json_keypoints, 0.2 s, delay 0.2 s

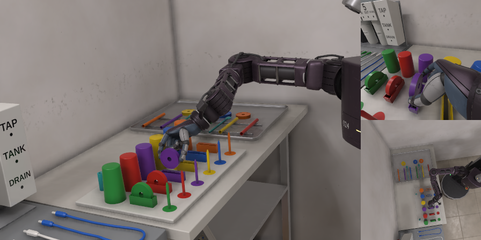R 592 -136 81, 43 51 -75, 76 -65 0, 36, tips 13 6 105, 12 71 105, 5 38 53, -9 36 47, -18 35 43. Base. Camera 772 1078 555, -17 -94 -29, -98 20 -9
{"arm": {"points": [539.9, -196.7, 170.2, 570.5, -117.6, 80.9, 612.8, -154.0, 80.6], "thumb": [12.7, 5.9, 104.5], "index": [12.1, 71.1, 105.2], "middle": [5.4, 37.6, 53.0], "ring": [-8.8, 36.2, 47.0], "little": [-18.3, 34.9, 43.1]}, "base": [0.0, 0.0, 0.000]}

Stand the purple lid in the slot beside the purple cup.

{"arm": {"points": [536.4, -194.8, 149.5, 574.8, -121.1, 60.5, 605.3, -148.2, 60.6], "thumb": [13.2, 17.9, 103.6], "index": [13.7, 59.5, 104.7], "middle": [5.4, 37.2, 53.3], "ring": [-9.1, 35.7, 46.4], "little": [-17.9, 34.5, 43.4]}, "base": [0.0, -0.1, 0.000]}
